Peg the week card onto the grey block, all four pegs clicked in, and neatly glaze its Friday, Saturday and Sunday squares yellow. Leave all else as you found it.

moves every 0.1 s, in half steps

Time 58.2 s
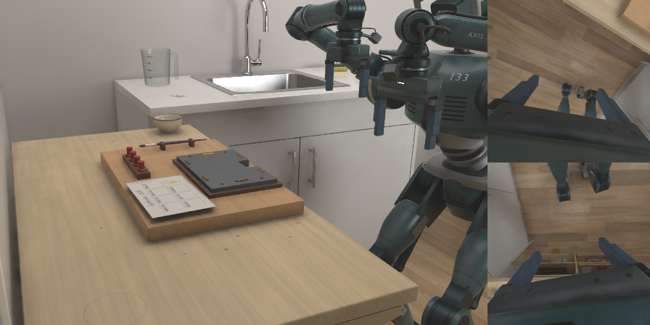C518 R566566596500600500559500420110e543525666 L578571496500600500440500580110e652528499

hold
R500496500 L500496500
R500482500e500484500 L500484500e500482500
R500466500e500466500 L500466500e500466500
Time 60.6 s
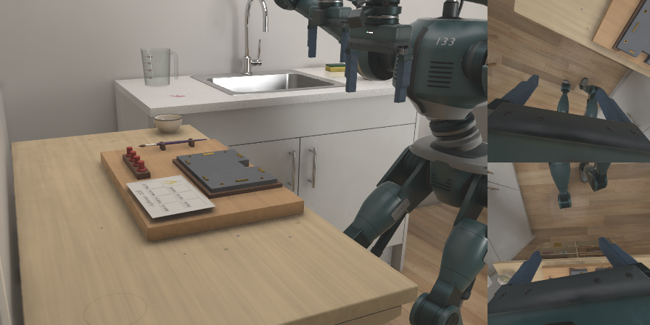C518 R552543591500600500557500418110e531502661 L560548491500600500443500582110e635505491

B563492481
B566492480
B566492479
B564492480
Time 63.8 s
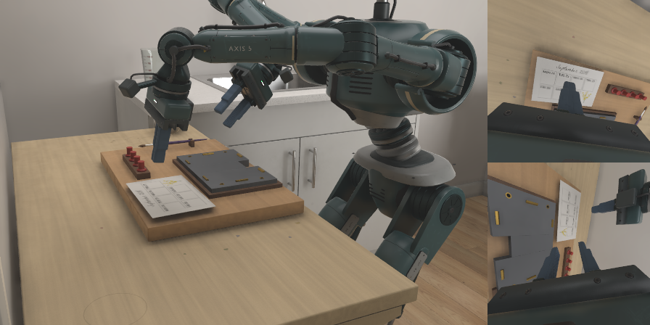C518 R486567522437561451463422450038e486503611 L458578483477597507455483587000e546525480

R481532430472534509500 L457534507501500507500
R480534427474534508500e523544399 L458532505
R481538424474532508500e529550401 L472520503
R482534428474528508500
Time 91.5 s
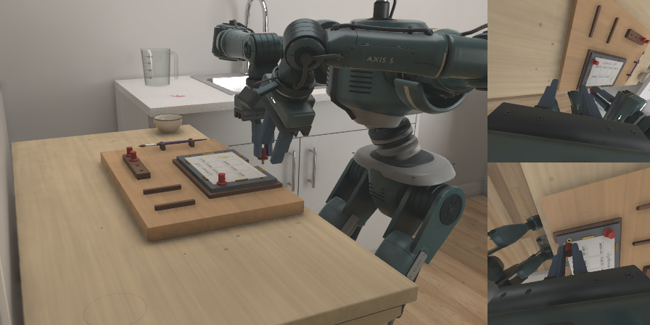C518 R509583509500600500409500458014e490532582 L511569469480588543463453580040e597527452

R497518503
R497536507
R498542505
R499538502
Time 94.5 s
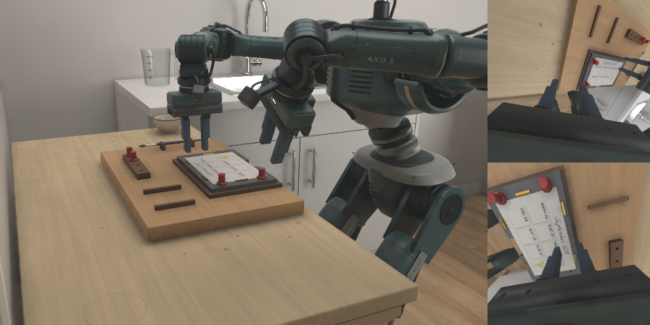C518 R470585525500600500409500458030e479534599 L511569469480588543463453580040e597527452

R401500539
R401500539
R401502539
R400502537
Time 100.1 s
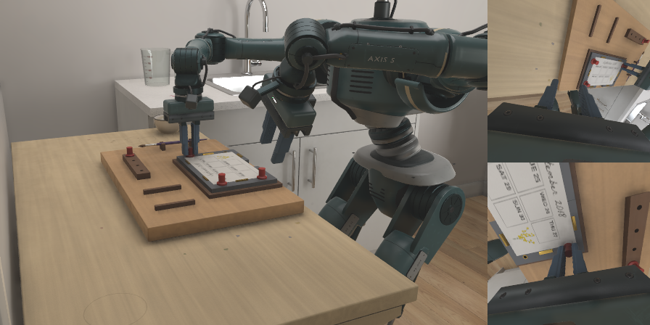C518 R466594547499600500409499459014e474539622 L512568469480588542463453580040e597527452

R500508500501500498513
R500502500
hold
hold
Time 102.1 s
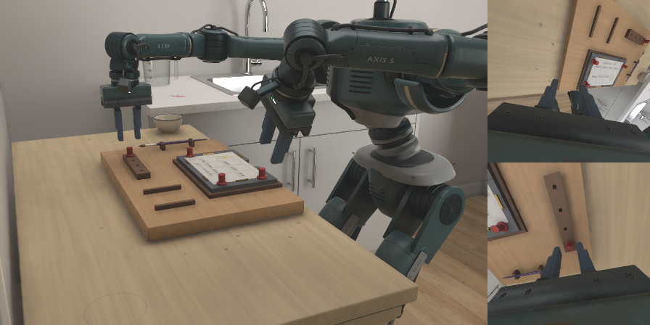C518 R430585549500600500409500459030e477536607 L512569469480588543463453580040e597527452

R494540519
R494548517
R497544507
R500528500
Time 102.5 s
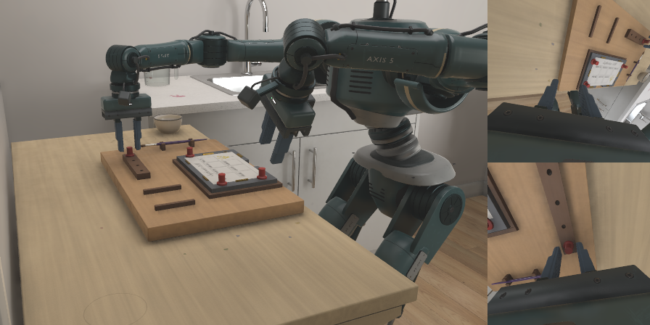C518 R429593552500600500409500459030e475540610 L511569469480588543463453580040e597527452

hold
R500500500
R500498500500500500470
hold
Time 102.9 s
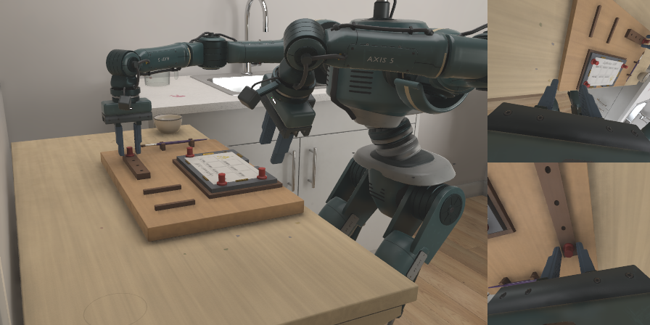C518 R429595551500600500409500459030e476541610 L512569469480588543463453580040e597527452

hold
hold
hold
hold
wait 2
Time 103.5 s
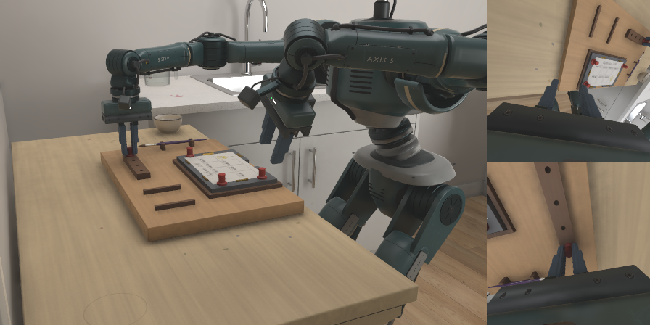C518 R429595551500600500409500459014e476541610 L512569469480588543463453580040e597527452

R502462501
R510428502
R542428504
R578458506
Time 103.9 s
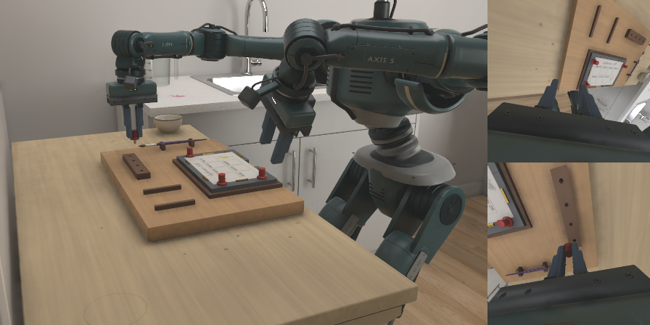C518 R435584552500600500409500459014e475536613 L512569469480588543463453580040e597527452

R603482511
R612496513
R615502512
R616502510e499496537
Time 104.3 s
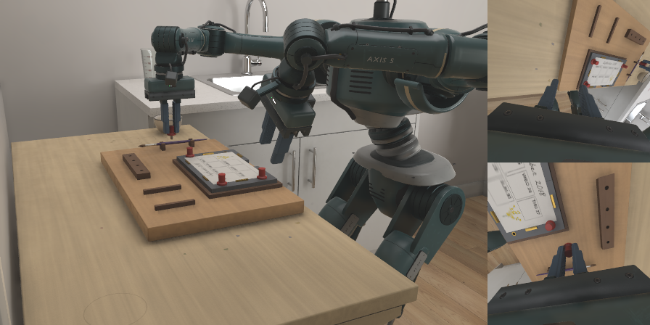C518 R457582554499600500409499459014e474535626 L512569469480588543463453580040e597527452

R616502510e500494529
R618504511e501494518
R616504510
R608502509
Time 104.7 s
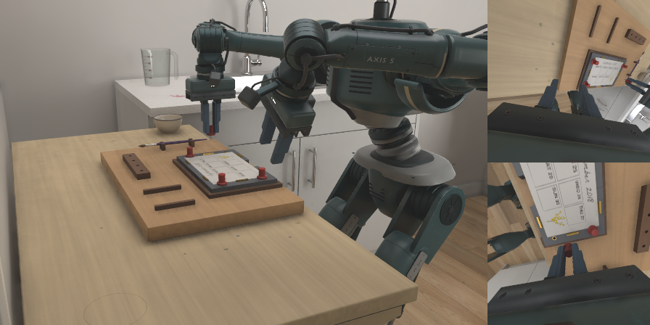C518 R478583556499600500409499459014e474533630 L512569469480588543463453580040e597527452

R569502507
R527502503
hold
hold
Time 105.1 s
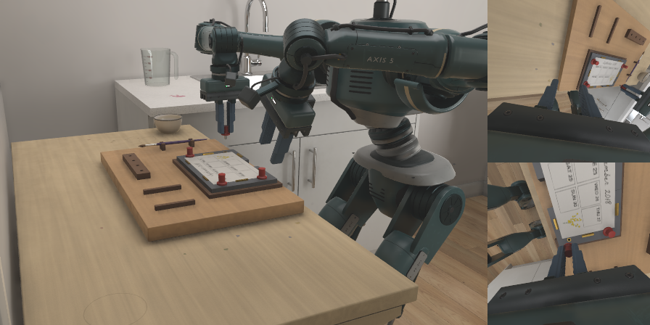C518 R487583557500600500409500459014e474533630 L511569469480588543463453580040e597527452

R500504500
R499520502
R498536504498498499500
R499542502
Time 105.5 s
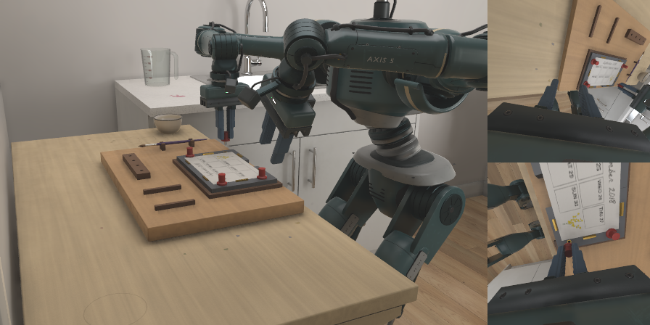C518 R487588557500600500409500458014e474535631 L511569469480588543463453580040e597527452

R500536500
R500530500
R500522500
R500518500
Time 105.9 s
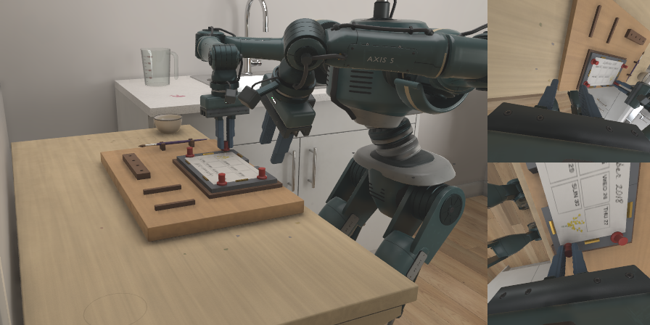C518 R487593557500600500409500458014e473538631 L512569469480588543463453580040e597527452

R500516500
R500514500
R500512500
R500512500
R500516500
hold
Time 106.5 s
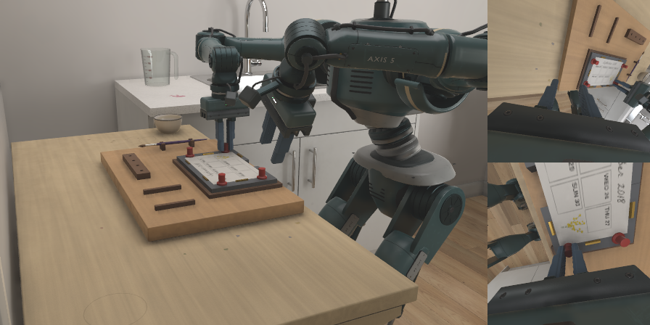C518 R487594557500600500409500458014e473539631 L512569469480588543463453580040e597527452

hold
R500510500501500498510
R500504500501500498513
hold
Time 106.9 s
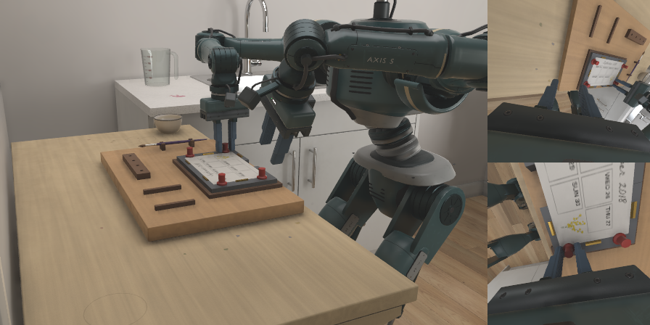C518 R487595557501600500409501458027e473539631 L511569469480588543463453580040e597527452

hold
R500498500
R500494500499500502503
R500480500
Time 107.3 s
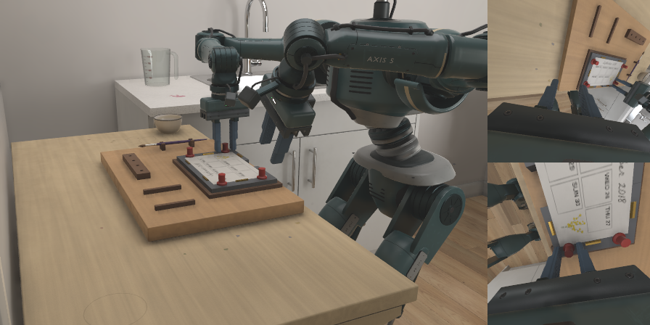C518 R487594557500600500409500458030e473539631 L511569469480588543463453580040e597527452

R500466500500502500500
R495454502499506502500
R489452506498514505500
R474462515492532514500
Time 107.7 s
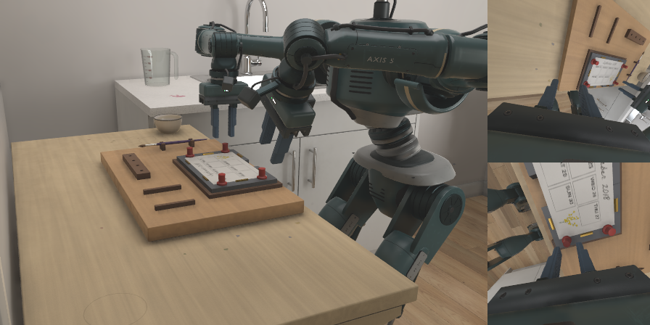C518 R485585558497600498406497465030e474535632 L512569469480588543463453580040e597527452

R460480526486550522500
R448490534479564528500
R442492536473570527500
R441494535464572526500
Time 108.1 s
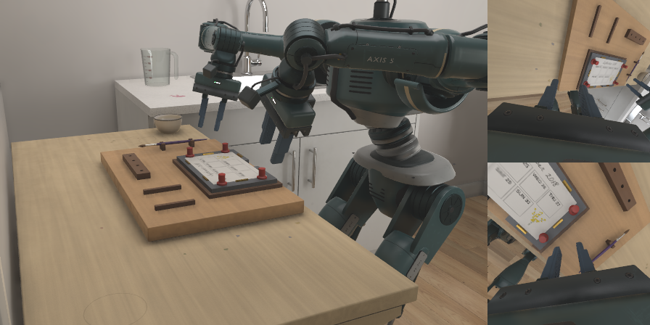C518 R474583565475596488404476512030e475534643 L512569469480588543463453580040e597527452

R438498536460572526500
R439504538454572523500e521518571
R439508538451570522500e524522570
R442510536448564518500
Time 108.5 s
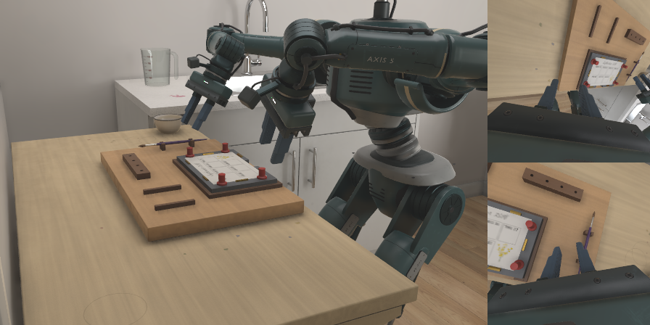C518 R461584573450583477428475565030e479538658 L512569469480588543463453580040e597527452

R446514533447556516500
R454514530453546512500
R463512525461536509500
R476508515471524507500
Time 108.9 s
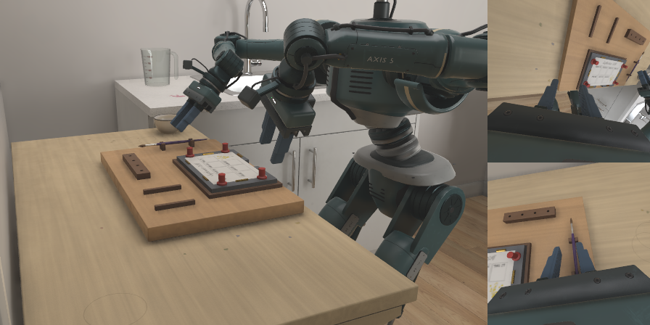C518 R452586579435570470454495588030e485544669 L512569469480588543463453580040e597527452

R484506511480516504500
R491502505490508502500
hold
hold
hold
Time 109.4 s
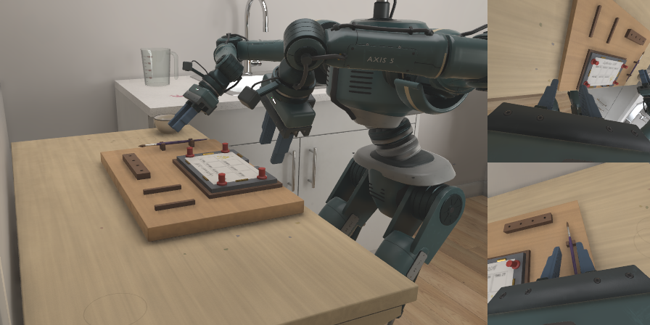C518 R451587579433567469458500591030e486546671 L512569469480588543463453580040e597527452

R497520501500500500494
R494540499
R494548499500502500500
R496542500
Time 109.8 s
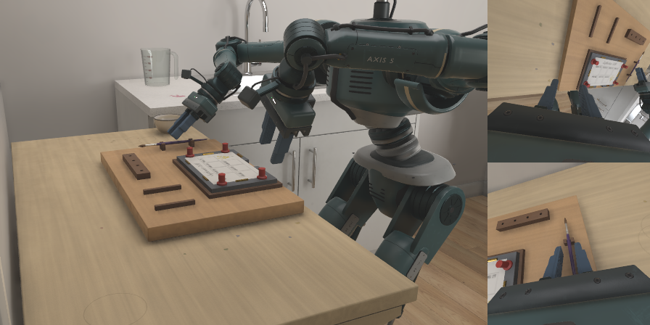C518 R450593579432567469459500591024e486548671 L511569469480588543463453580040e597527452

R498532499
R498522499
R500514500e499500497
R500504500e498492499
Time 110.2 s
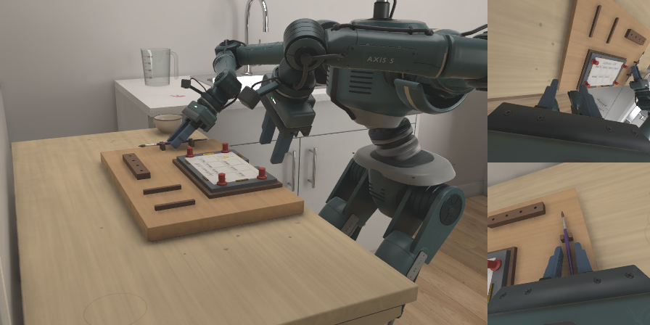C518 R450598579432567470459500591024e486550670 L511569469480588543463453580040e597527452

Re498492499
R500500500500500500476
hold
hold
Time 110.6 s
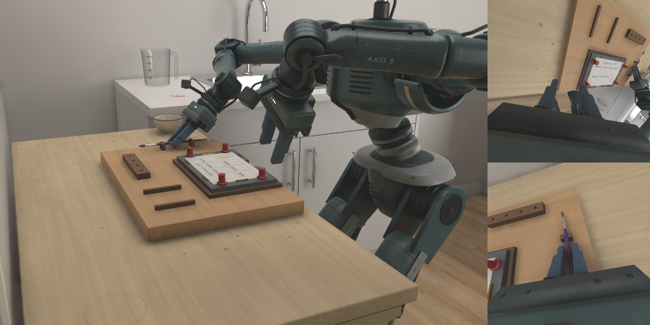C518 R450598579432567470459500591010e486549670 L512569469480588543463453580040e597527452

hold
hold
hold
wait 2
R500464500
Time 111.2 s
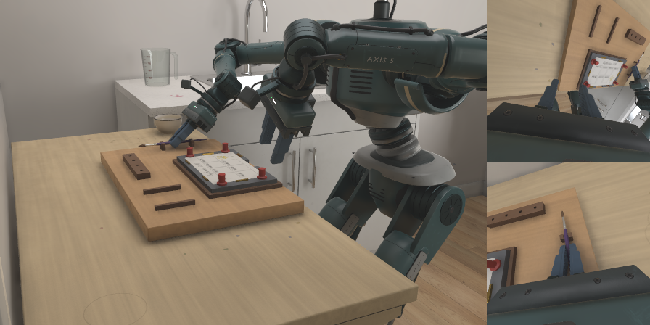C518 R450598580432567470459500591007e486549670 L512569469480588543463453580040e597527452

R500428504501500498500
R502418525501502492500
R503432552501504483500
R505456581501506474500
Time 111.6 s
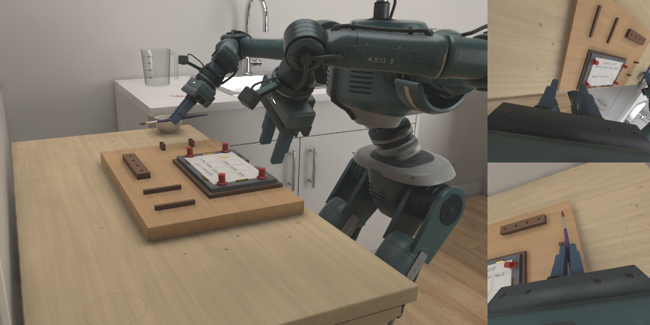C518 R450584585436571471461502592007e489544676 L512569469480588543463453580040e597527452

R508476600499508469500
R509486607500508465500
R509488607500508465500
R509488607500508465500
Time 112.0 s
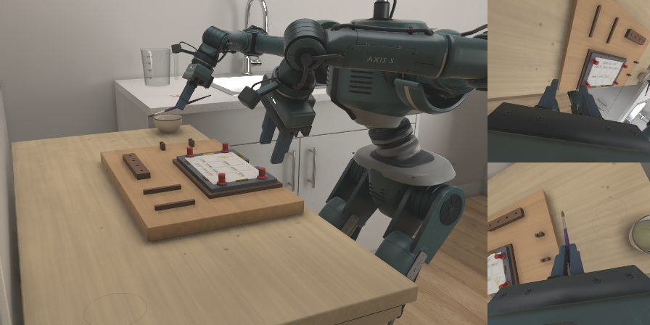C518 R452579609455585473468513594007e504541691 L512569469480588543463453580040e597527452

R509486607501508463500
R509486607501508463500
R511486608500508465500
R511486608500510465500
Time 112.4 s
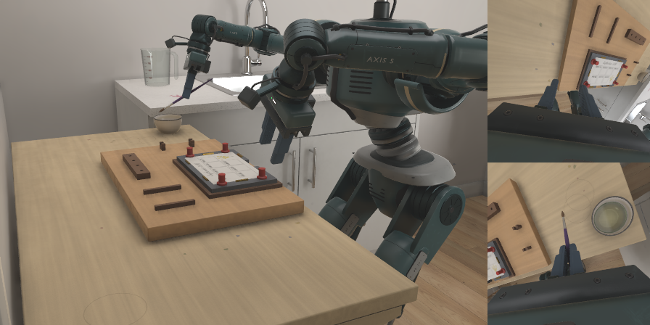C518 R454576629474593475477519595007e516541698 L511569469480588543463453580040e597527452

R512484606501510463500
R510484605501508463500
R511486599501508468500
R506490564501504478500
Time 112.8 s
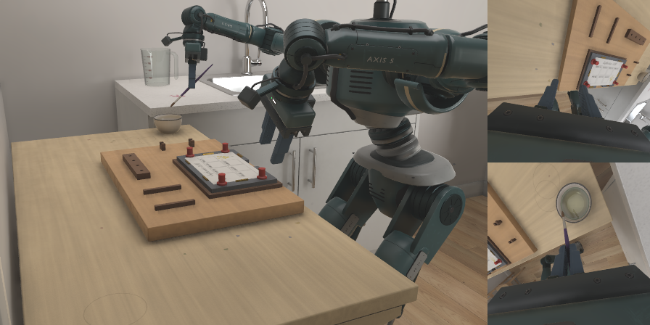C518 R457573652499597475489525596007e521541700 L511569469480588543463453580040e597527452

R503496523
hold
hold
hold
hold
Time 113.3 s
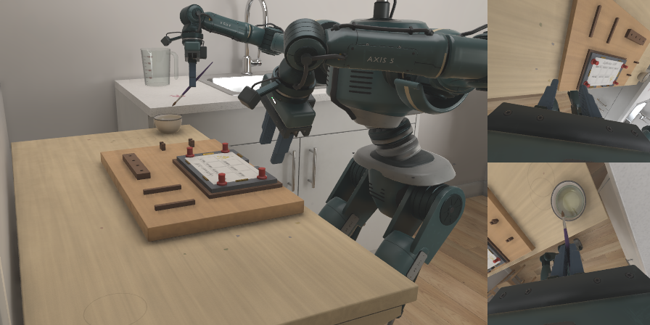C518 R457572654501597475489525596007e521541700 L512569469480588543463453580040e597527452

R485524504
R473546507
R475556506
R488552503e501506503
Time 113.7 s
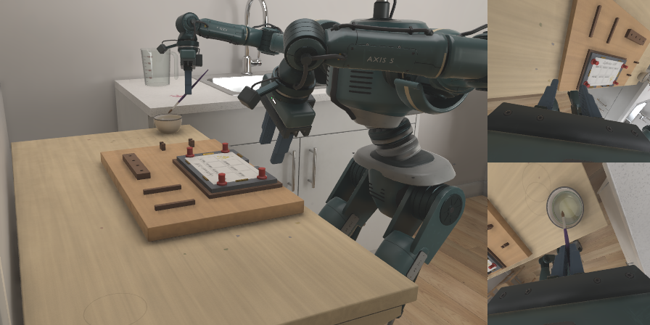C518 R453580654501597475489525596007e519541699 L511569469480588543463453580040e597527452

R497548501e506506505
R499542502e506504505
R499526502e505500504
R500510500e501500503
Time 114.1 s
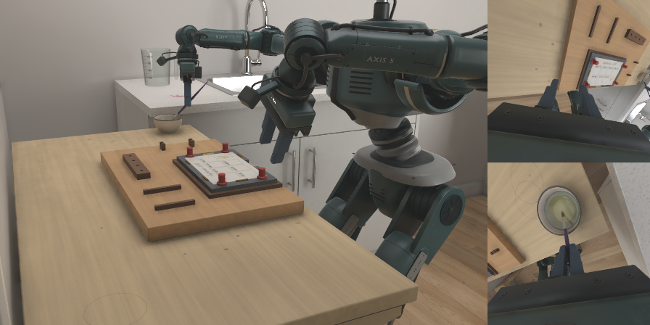C518 R453589655501597475489525596007e520542700 L511568469480588543463453580040e597527452

Re501500503
hold
hold
R504472502500502500500
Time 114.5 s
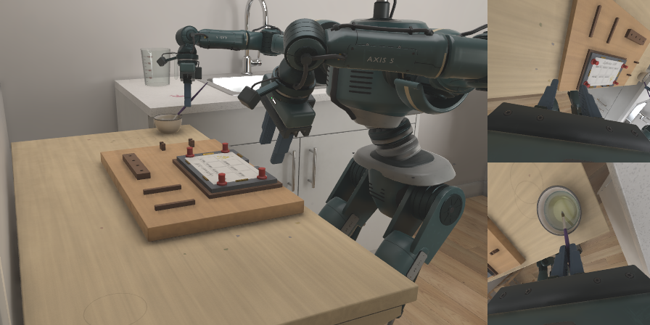C518 R453589655501597475489524596007e520542700 L511569469480588543463453580040e597527452

R505444502
R507432503
R510434498
R518440480502498501500
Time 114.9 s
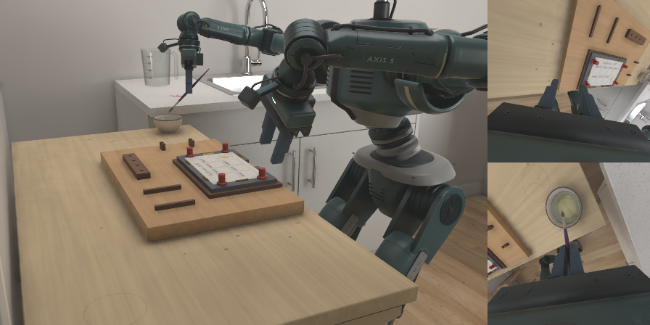C518 R454576655500597475490525596007e520542700 L512569469480588543463453580040e597527452

R526450457503496499500
R535470430504494500500
R540488411505492498500
R541498402505492498500
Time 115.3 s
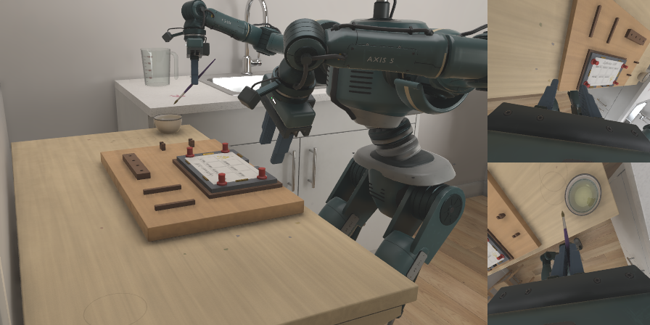C518 R461569642501598479486521597007e516541698 L512569469480588543463453580040e597527452

R542500401505492498500
R542500401504492500500
R545500400505492498500
R542498401505494498500e441486452
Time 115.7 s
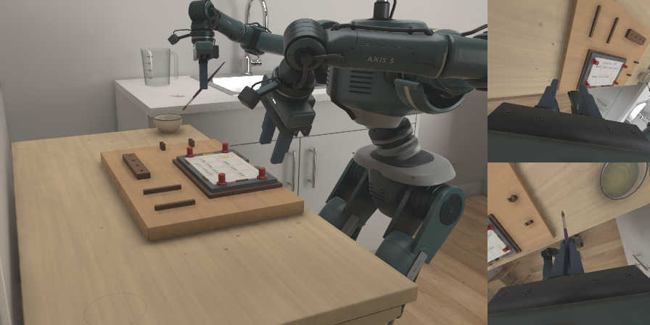C518 R469569624502598483482518597007e505540691 L512569469480588542463453580040e597527452

R542498401505494498500e437480445
R541498402504492500500
R544500401505492498500
R542498401505492498500
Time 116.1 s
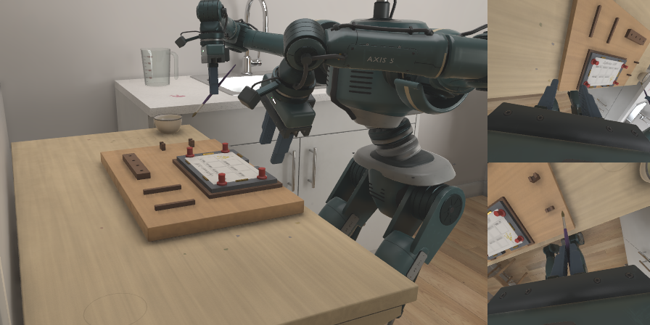C518 R478568600504599488476513596007e491536677 L512569469480588542463453580040e597527452

R542498401505492498500
R542498401504492500500
R541500402504494500500e456474397
R541498402505492498500
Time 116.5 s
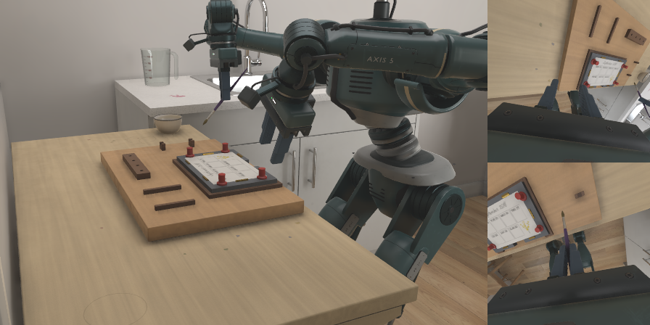C518 R486568582505600492471509595007e479532656 L511569469480588542463453580040e597527452

R542498401505492498500
R542498401504492500500
R541498402504494500500
R541498402504492500500
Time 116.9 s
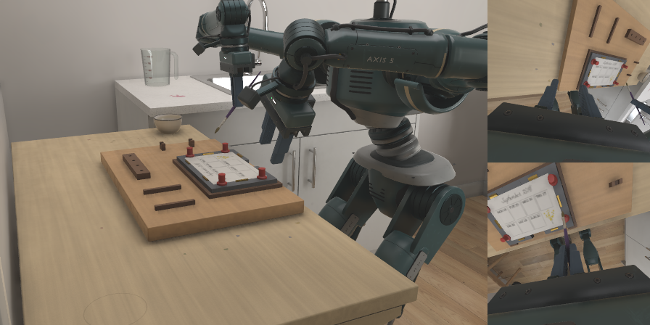C518 R496568559506600497466505594007e475528632 L511569469480588542463453580040e597527452

R542498401505492498500
R542498401505492498500
R541500402504494500500
R541506409503494499500
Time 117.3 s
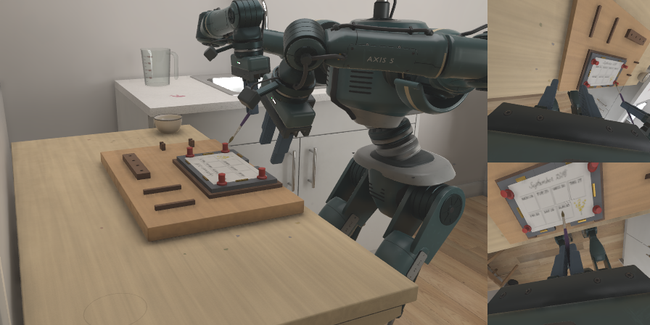C518 R504567538507600502461500592007e478525607 L511569469480588542463453580040e597527452

R538516416503494499500
R533528431
R528534447
R518524471
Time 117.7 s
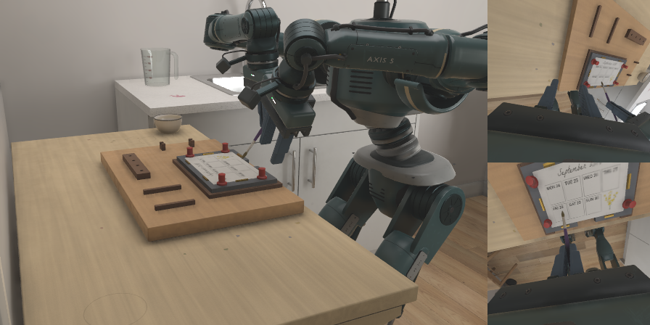C518 R511571524507600504459499591007e484527592 L512569469480588543463453580040e597527452

R507512490
hold
hold
R500516500
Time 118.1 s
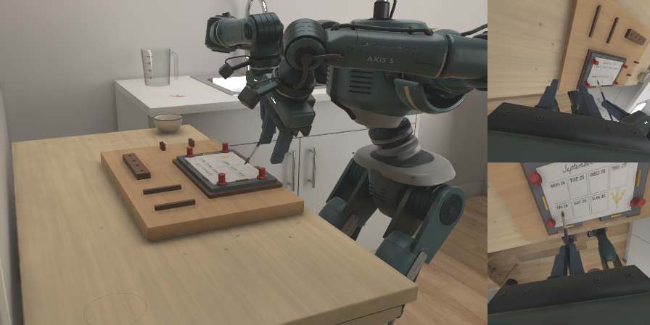C518 R512574522507600504459500591007e485528590 L511569469480588543463453580040e597527452

R502530501
R501524503
hold
hold
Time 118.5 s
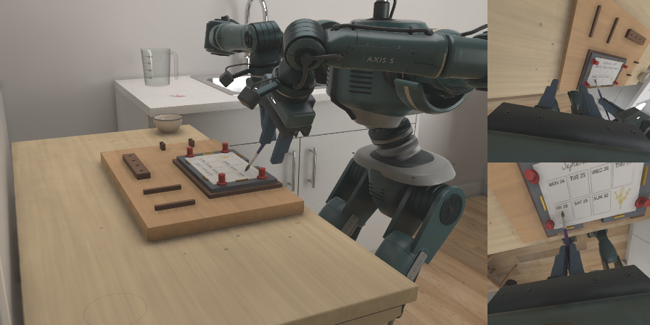C518 R513578522507600504459500591007e484530591 L511569469480588543463453580040e597527452

hold
R500502500
R500504500
R500504500
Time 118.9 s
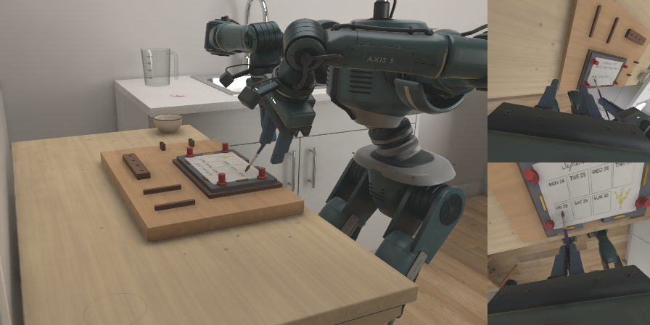C518 R513578522507600504459500591007e484530591 L512569469480588543463453580040e597527452

R500504500
R500504500
R500506500
hold
